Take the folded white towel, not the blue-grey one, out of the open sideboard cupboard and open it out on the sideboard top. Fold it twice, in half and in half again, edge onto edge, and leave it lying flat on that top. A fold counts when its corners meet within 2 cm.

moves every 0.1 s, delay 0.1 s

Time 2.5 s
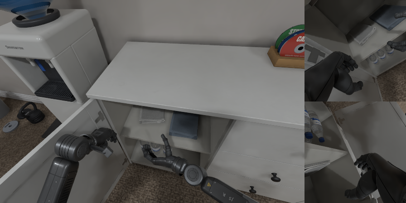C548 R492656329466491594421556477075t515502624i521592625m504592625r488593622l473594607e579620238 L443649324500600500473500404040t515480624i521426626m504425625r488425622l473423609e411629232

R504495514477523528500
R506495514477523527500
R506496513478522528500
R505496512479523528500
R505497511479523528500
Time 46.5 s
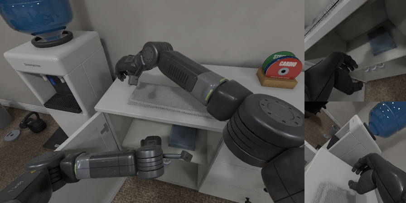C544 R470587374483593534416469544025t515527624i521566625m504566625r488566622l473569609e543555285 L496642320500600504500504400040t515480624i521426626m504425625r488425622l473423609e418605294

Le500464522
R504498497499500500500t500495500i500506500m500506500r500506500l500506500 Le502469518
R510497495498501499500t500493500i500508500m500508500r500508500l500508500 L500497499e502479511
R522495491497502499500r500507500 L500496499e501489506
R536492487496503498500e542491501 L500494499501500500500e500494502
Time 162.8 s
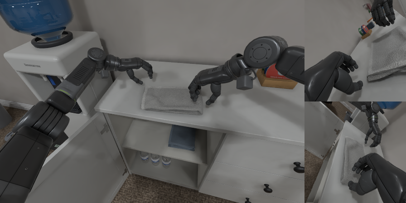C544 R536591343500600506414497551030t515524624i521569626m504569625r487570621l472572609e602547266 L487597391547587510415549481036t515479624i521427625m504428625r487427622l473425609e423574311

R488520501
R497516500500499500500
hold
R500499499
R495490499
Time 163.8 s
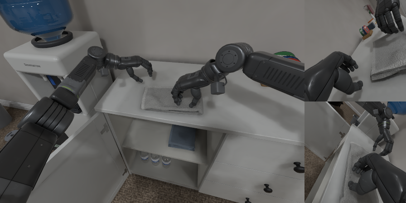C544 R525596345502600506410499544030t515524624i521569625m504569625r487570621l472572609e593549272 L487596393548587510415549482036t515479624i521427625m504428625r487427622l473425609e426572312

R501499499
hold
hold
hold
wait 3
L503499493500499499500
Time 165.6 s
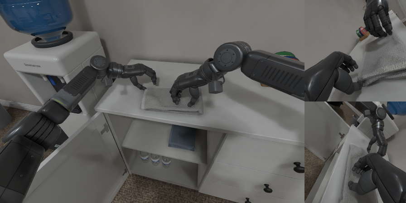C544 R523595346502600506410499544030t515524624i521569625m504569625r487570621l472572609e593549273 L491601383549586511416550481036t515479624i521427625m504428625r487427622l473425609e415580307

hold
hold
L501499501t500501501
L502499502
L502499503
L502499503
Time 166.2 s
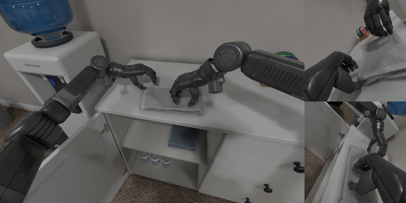C544 R523595346502600506410499544030t515524624i521569625m504569625r487570621l472572609e593549273 L492601384549587510416550481035t515478625i521427625m504428625r487427622l473425609e416580307

L502499504t500502500
L502499503
L501499502t499503500
hold
L501499500
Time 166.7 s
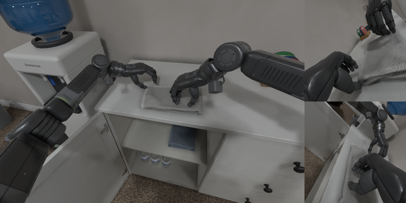C544 R523595346502600506410499544030t515524624i521569625m504569625r487570621l472572609e593549273 L492601386549587510415550481035t516478624i521427625m504428625r487427622l473425609e419579308

hold
Lt498503500
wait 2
L500497498
L499495499
L497492501
L496490505
R501498499 L495490511t500499500
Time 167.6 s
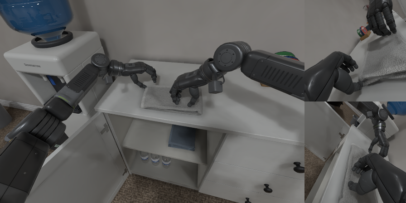C544 R523595346502600506410499544030t515524624i521569625m504569625r487570621l472572609e593549273 L491600386549587510415550481038t514480624i521427625m504428625r487427622l473425609e419578308

L495492516t501498500
L496493515
L497495511
L498497505
hold
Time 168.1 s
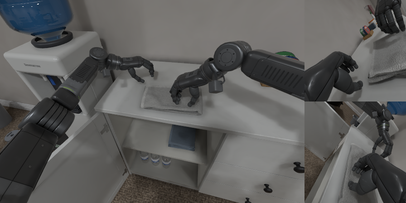C544 R524595346502600506410499544030t515524624i521569625m504569625r487570621l472572609e593549273 L489596393549586510416550481036t515479624i521427625m504428625r487427622l473425609e427572312

L500498498
hold
hold
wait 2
L501498497
hold
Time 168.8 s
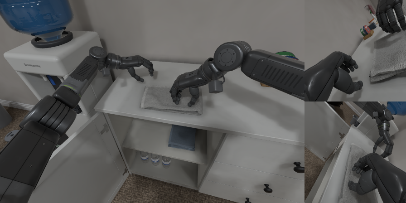C544 R523595346502600506410499544030t515524624i521569625m504569625r487570621l472572609e593549273 L489596394549586511416550481036t515479624i521427625m504428625r487427622l473425609e428572312

hold
L501499498
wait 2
L499501491500500501500t500498500i500501500r500503500l500503500
L498503484500500503500t501488498i500506499m500502500
L496506477499500504500t500498500i500502500r500502500l500501500
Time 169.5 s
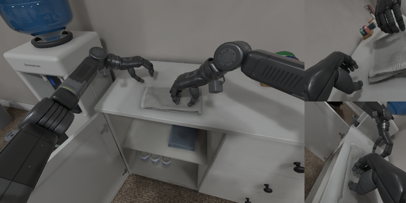C544 R523595346502600506410499544030t515524624i521569625m504569625r487570621l472572609e593549273 L488597392548587510415549481035t515478624i521428625m504428625r487429622l472427609e426573312

L497506475499500504500t501491498i500505499m500503499r500501500l500501500e472509489
L498508476499500504500t502481494i499510497m500506498
L500508480499500504500t500503501i500499501m500501501
L503506487i500496501m500499501
L505503493
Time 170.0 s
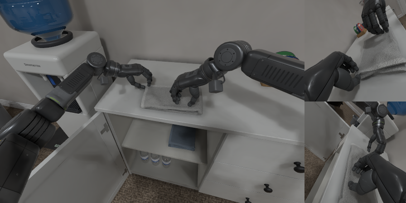C544 R524594345502600506410499544030t515524624i521569625m504569625r487570621l472572609e593549273 L487601382542590509412543480018t516466623i521434625m504432625r487430621l472428609e413577306

L507500496500500499500i500498500
L507499497500500498500
L505498497501500495500
L503496498502500492500
L502495498503500491500
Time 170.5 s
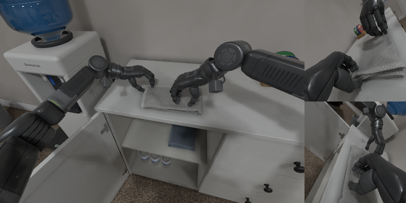C544 R524595346502600506410499544030t515524624i521569625m504569625r487570621l472572609e593549273 L489602380545589510413546481029t515475625i521431625m504431625r487430621l472428609e412579306

L502494498503500490500
L502494497502500491500
L501496497502500492500
L501497498
hold
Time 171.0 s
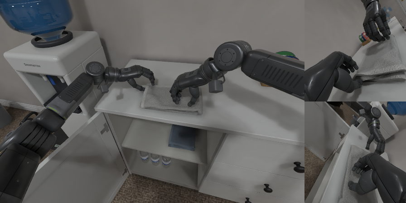C544 R523595346502600506410499544030t515524624i521569625m504569625r487570621l472572609e593549273 L490599380559580513422560483029t515475625i521431625m504431625r487430621l472428609e411585303

hold
hold
L501497499500501498500
L501496498501502496500
L501496498501503495500
L500495498501503494500
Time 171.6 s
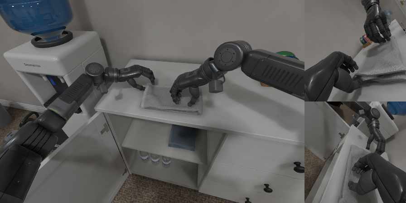C544 R524595346502600506410499544030t515524624i521569625m504569625r487570621l472572609e593549273 L491599380562577513424563485030t515475625i521431625m504431625r487430621l472428609e411586303

L500494498501503494500
L501494497502502494500
L501495497501502494500
L501496498501502495500
hold
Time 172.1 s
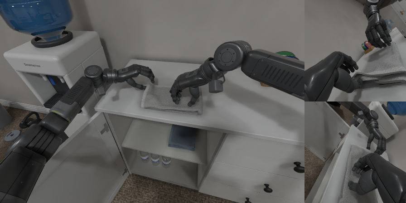C544 R524595346502600506410499544030t515524624i521569625m504569625r487570621l472572609e593549273 L491596379570570511431571489030t515475625i521431625m504431625r487430621l472428609e413588303

hold
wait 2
L499498499500501499500
L498498499500501497500
L498498499501501496500
L498499498501501495500
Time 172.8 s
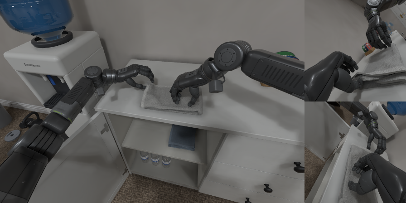C544 R524595346502600506410499544030t515524624i521569625m504569625r487570621l472572609e593549273 L491596379573568510433574490030t515475625i521431625m504431625r487430621l472428609e415589303

L497498499501502495500
L497499499501502495500
L498498499501501496500
L498499499500501497500
L499498499500501498500
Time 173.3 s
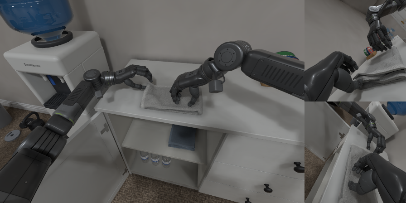C544 R524595346502600506410499544030t515524624i521569625m504569625r487570621l472572609e593549273 L489596379579561509439579493030t515475625i521431625m504431625r487430621l472428609e416591302

hold
hold
hold
hold
hold
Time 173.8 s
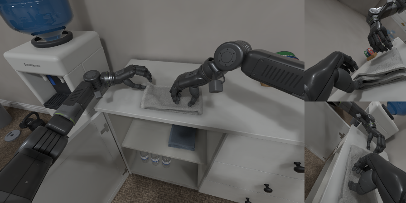C544 R524595346502600506410499544030t515524624i521569625m504569625r487570621l472572609e593549273 L489595379580560509441580493030t515475625i521431625m504431625r487430621l472428609e417591303

L502498498500500502500
L503498498500500503500
L503498498500500504500
L504498498499500505500
L504497498499499506500
L504497499499499507500e497489504
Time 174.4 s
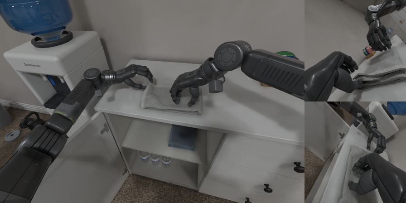C544 R524595346502600506410499544030t515524624i521569625m504569625r487570621l472572609e593549273 L490596379576564508436577493030t515475625i521431625m504431625r487430621l472428609e417590303

L504497499499500508500
L505497499499500508500
L506498498499500509500
L505497498500500509500
L504497498500500507500
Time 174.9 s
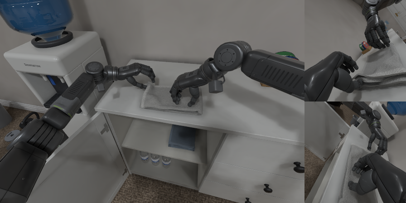C544 R524595346502600506410499544030t515524624i521569625m504569625r487570621l472572609e593549273 L492596379568573507428568491030t515475625i521431625m504431625r487430621l472428609e415585305

L503498499500500506500
hold
hold
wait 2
L500499498500500501500t500494499i500504500m500504500r500505500l500505500
L500500498499500502500
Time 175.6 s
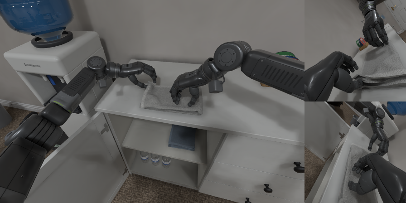C544 R524595346502600506410499544030t515524624i521569625m504569625r487570621l472572609e593549273 L493595379560579507421561491030t515475625i521431625m504431625r487430621l472428609e416582306

L500500498499500503500t500494500i500504500m500504500r500505500l500505500
L501500498500500504500i500504500m500505500r500505500l500506500
L500501498500500504500t500497500i500504500r500505500l500506500
L500501498499500505500t500496500i500504500m500505500r500505500l500506500
L501501499499500508500t500496500i500504500m500505500r500505500l500506500
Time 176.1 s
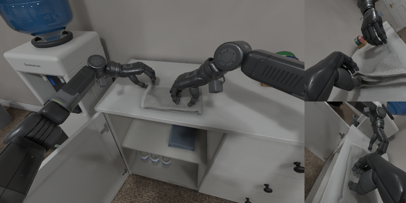C544 R523595346502600506410499544030t515524624i521569625m504569625r487570621l472572609e593549273 L492596379557582507418557491017t515469624i521436625m504437625r487437622l472436609e415581306

L502500499499500510500t500496500i500504500m500505500r500505500l500506500
L503500498499500512500t500495500i500504500m500505500r500505500l500506500
L503500498499500512500t499495500i500505500m500505500r500505500l501506500
L503499498499500509500t500495500i500505500m500505500r500505500l501506500
L502499499499500506500t500494500i500506500m500505500r500505500
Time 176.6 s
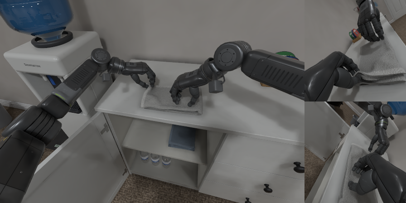C544 R524595346502600506410499544030t515524624i521569625m504569625r487570621l472572609e593549273 L492598379543590505410543490006t515464625i521442625m504444625r487445622l472445610e417576309

L501499499t500491499i500507499m500506499r500505500
Lt500495499i500508499m500507499r500504500
Li500508498
Lt502479493i499511496m501506497
Lt504462484i498517492m501509494
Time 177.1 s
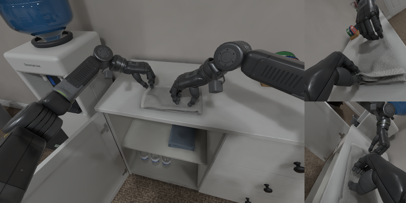C544 R524595346502600506410499544030t515524624i521569625m504569625r487570621l472572609e593549273 L492598379536593504407536489002t515465626i521447626m504449627r487452622l473451610e418574309

Lt506451474i497523488m501513492
hold
hold
Lm499514492
hold
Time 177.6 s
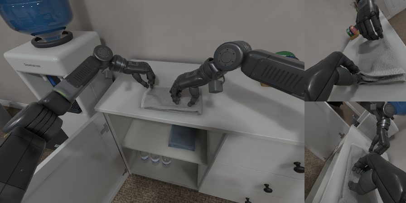C544 R523595346502600506410499544030t515524624i521569625m504569625r487570621l472572609e593549273 L492598379536593504407536489000t516462626i522447626m507448627r487453622l473451610e418574309

hold
hold
L501497498501500499500
L501494499501500497500
L500492499501500496500
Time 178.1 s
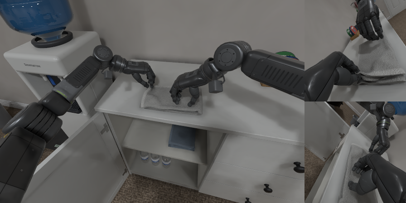C544 R523595346502600506410499544030t515524624i521569625m504569625r487570621l472572609e593549273 L492598379537593504408537490000t515461626i522447626m504448627r487453622l473451610e418574309

L500491499500500495500
L501491499501500495500
L501492501501500494500
L501494503501500493500
L502496504501500493500
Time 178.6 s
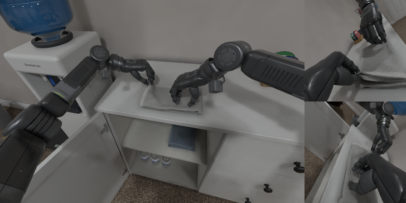C544 R523595346502600506410499544030t515524624i521569625m504569625r487570621l472572609e593549273 L493594379546589505412546490000t515461626i522446626m504448627r487453622l473451610e417575309

L502497504501500494500
L502497502501500495500
L501497501
L501498499
hold
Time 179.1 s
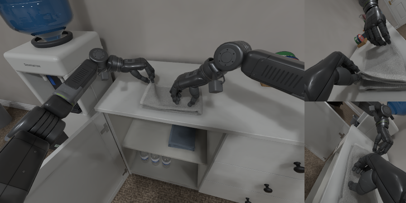C544 R523595346502600506410499544030t515524624i521569625m504569625r487570621l472572609e593549273 L493593381553585506416553490000t515461626i522446627m504448627r487453622l473451610e419577309

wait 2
L500500497500500501500
L501501496500500503500
L501502494499500504500
L501502494499500505500
L500503494499500506500
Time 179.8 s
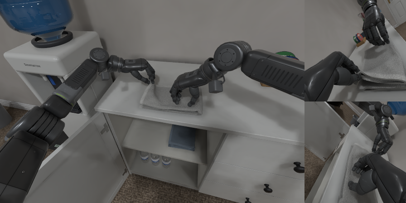C544 R524595346502600506410499544030t515524624i521569625m504569625r487570621l472572609e593549273 L494594380550586506414550490000t515461626i522446626m504448627r487453622l473451610e418577309

L500504495500500506500e499493502
L500505497500500506500e500494502
L501505497500500506500
L501505498499500505500
L501503498499500504500
